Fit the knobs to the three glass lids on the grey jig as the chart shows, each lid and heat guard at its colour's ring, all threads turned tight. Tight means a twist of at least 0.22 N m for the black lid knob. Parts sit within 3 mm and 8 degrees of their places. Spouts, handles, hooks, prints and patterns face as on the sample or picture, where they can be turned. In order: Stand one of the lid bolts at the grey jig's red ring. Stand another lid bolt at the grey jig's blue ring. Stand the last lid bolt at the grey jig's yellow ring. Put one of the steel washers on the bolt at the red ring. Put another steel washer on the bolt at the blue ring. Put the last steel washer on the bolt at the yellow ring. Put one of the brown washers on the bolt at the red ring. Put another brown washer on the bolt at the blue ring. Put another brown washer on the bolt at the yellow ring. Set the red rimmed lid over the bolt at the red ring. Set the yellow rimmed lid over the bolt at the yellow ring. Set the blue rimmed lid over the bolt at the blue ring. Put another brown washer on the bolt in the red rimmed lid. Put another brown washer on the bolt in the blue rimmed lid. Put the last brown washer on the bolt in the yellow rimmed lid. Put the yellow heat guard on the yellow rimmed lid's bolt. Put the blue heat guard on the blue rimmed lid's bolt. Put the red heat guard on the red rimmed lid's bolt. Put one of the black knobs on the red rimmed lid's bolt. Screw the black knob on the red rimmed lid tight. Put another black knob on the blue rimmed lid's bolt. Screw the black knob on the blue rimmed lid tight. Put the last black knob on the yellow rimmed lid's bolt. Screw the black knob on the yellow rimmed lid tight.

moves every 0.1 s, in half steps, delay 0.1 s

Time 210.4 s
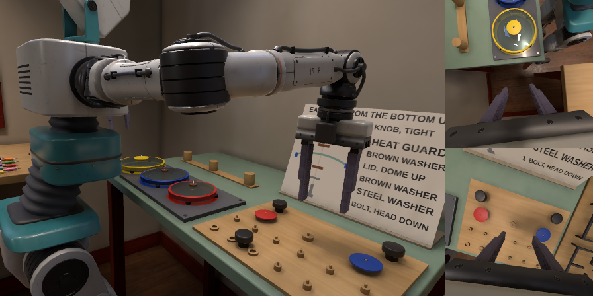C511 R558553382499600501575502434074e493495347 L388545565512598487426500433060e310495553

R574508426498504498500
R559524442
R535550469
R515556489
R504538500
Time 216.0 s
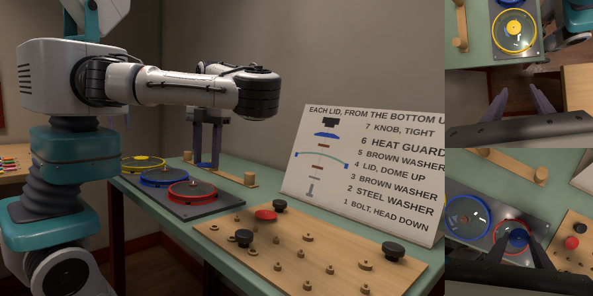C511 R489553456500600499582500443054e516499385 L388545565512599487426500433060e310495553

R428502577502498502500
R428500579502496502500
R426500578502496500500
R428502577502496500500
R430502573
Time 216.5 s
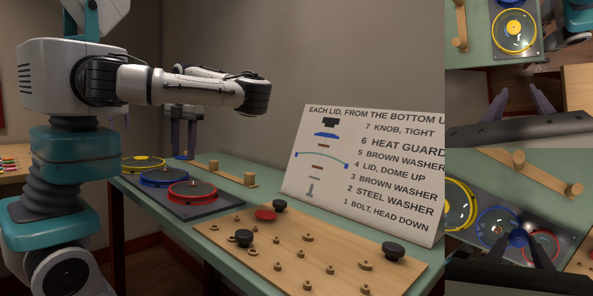C511 R469553478500600500584500445054e517500419 L388545565512599487426500433060e310495553

R443500560502498500500e472492582
R461500541502498500500e478490554
R480500521
R496500506
hold
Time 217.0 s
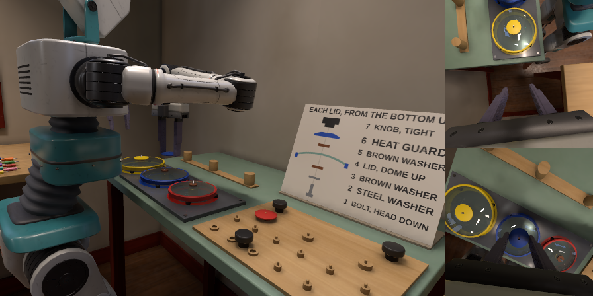C511 R457553489500600500584500446054e511499438 L388545565512599487426500433060e310495553

hold
hold
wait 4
R493514489
R486530477
R484542475
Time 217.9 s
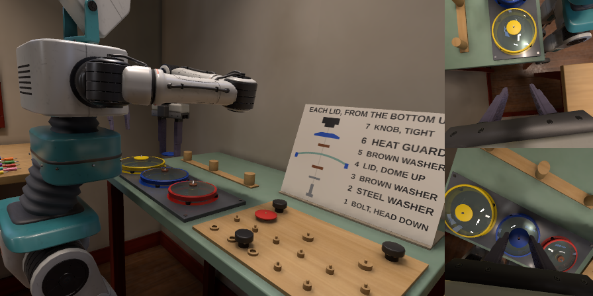C511 R457554488500600500584500446054e511499437 L388545565512599487426500433060e310495553

R485544481
R493534489
R498520496
R500516498
R500518500
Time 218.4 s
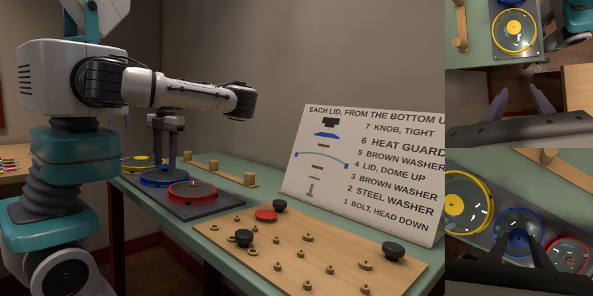C511 R454564484500600500584501446054e512505436 L388545565512599487426500433060e310495553

R500512500
hold
hold
R500500500500500500513
hold
hold
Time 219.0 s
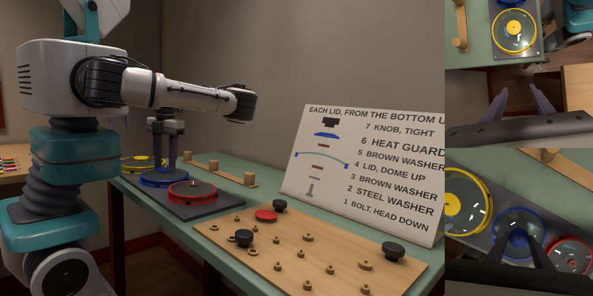C511 R454566484500600500584501446054e512506435 L388545565512599487426500433060e310495553

hold
hold
hold
R500488500
R500468500
R511448491500500500506
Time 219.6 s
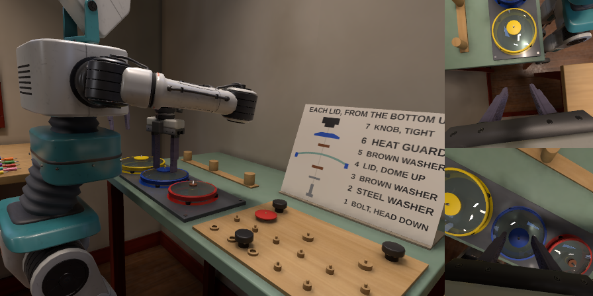C511 R454564484500600500584501446067e512505436 L388545565512599487426500433060e310495553

R530436474
R552446456500504500500
R569474441498506500500
R580496432498504500500
R582502428498504500500
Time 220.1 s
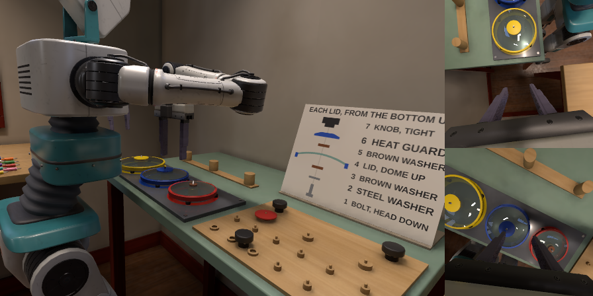C511 R467553473500600500583501444073e518500416 L388545565512598487426500433060e310495553

R580500428500506500500
R580500430500506500500
R582500430498506500500
R582500430498506498500
R582500430498506498500
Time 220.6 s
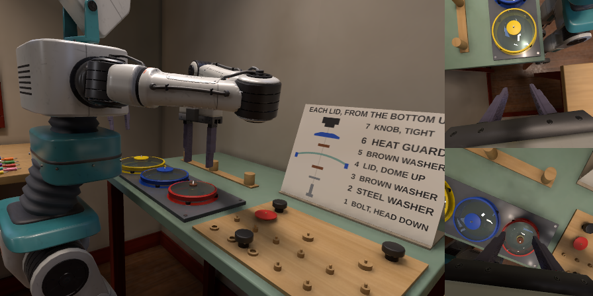C511 R487553456499600501580501441073e517500388 L388545565512598487426500433060e310495553

R582500430
R582500430498504500500
R582500430498506500500
R582500430500506498500
R582500430500506498500
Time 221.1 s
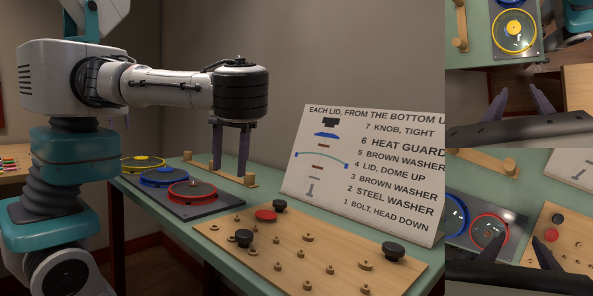C511 R509553437499600500577501437073e506498363 L388545565512598487426500433060e310495553

R580504432498506498500
R577508434498504498500
R560526447498504498500
R532550470
R511556491
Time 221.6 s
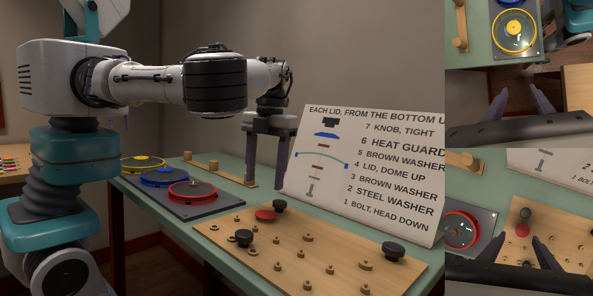C511 R531557418499600500574501433073e497496351 L388545565512598487426500433060e310495553

R502538500500500500500
R500518502
hold
hold
hold
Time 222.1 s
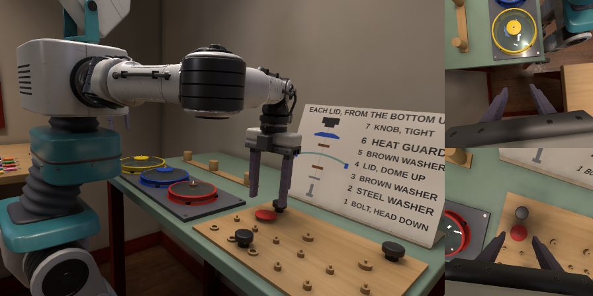C511 R531564418499600500574501433073e497497351 L388545565512599487426500433060e310495553

hold
R500512500
R500526500
R500536500
R500538502
R500530502
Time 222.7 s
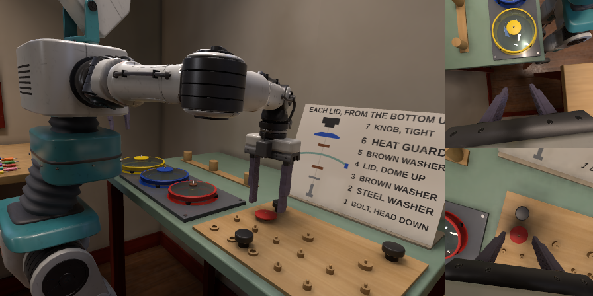C511 R531569418499600500574501433073e497497351 L388545565512599487426500433060e310495553

R500520500
R500510498
R500504498
R500500500
R500500500500500500477
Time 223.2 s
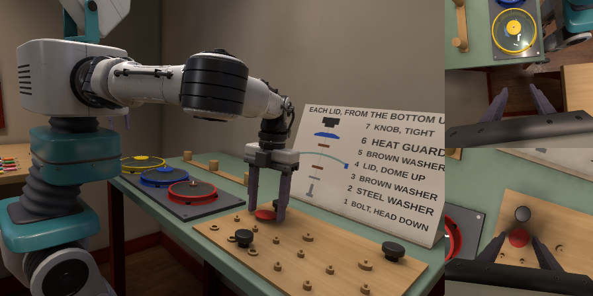C511 R531574418499600500574501433073e498497351 L388545565512599487426500433060e310495553

hold
hold
hold
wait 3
R500500502500500500495
hold
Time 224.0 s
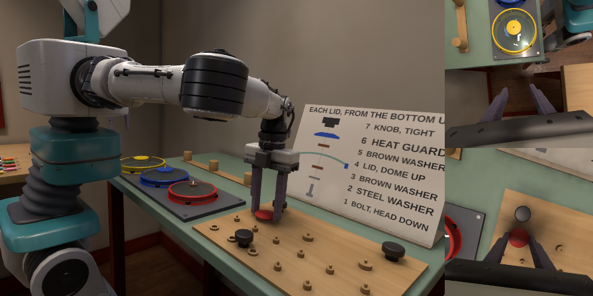C511 R531574418499600500574501433055e498497351 L388545565512599487426500433060e310495553

R500500500
hold
R500498500
R500486500
R500470500
R500442500
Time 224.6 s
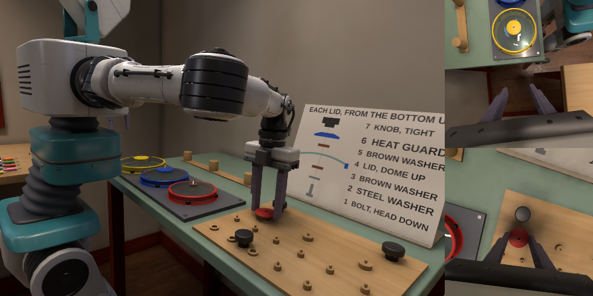C511 R531572418499600500574501433055e498497351 L388545565512599487426500433060e310495553

R496420504
R479416516500498500500
R457428535500496500500
R436458551500492500500
R423486562500490502500e531504535
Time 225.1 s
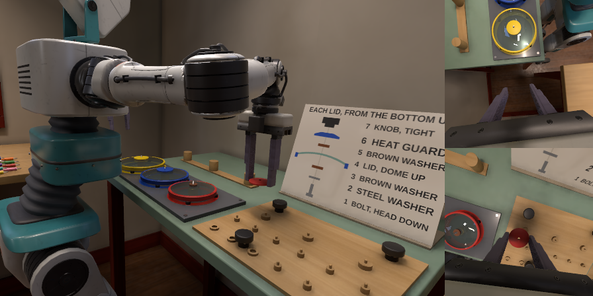C511 R523552425500600500576500435055e500497354 L388545565512599487426500433060e310495553

R419502568500490502500e535502545 Le498496500
R416504570500492502500
R417504568500492500500
R417504568502490502500
R419504568502490502500e540506583
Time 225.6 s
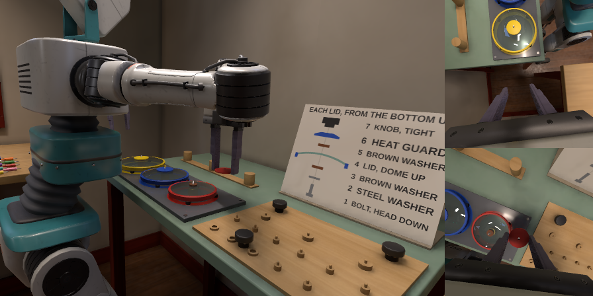C511 R502553441501600500581499441055e509498366 L388545565512599487426500433060e310495553

R423502564500492502500
R438502551500494502500
R455502537502496502500
R477502518502498500500
hold
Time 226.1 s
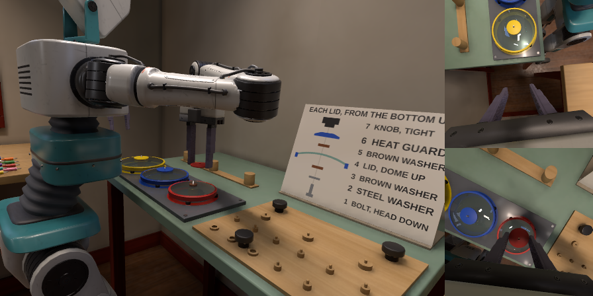C511 R485553455500600500584500446055e517500389 L388545565512599487426500433060e310495553

R500500500
hold
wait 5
R493514489
R486530479
R484542475
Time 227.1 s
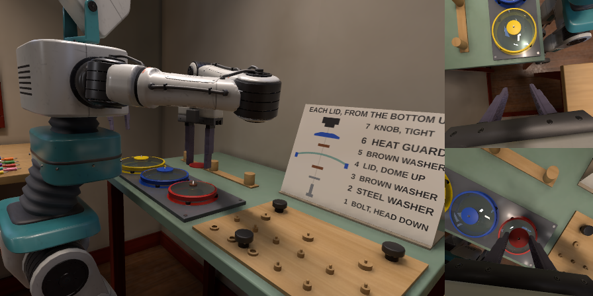C511 R485554455500600500584500446055e517500388 L388545565512598487426500433060e310495553

R487544481
R493534489
R496520496
R500516500
R500518500
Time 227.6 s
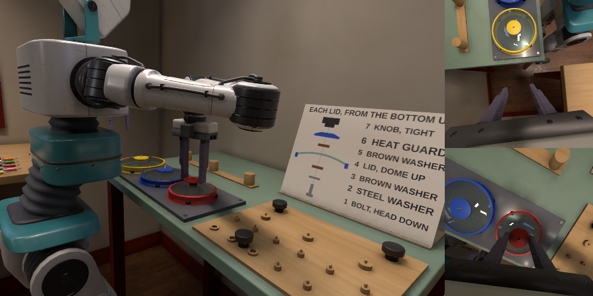C511 R482564450500600500584500446055e515504383 L388545565512599487426500433060e310495553

R500512500
hold
hold
R500500500500500500513 L516500481496500498500
R500498500 L533502460494500496500
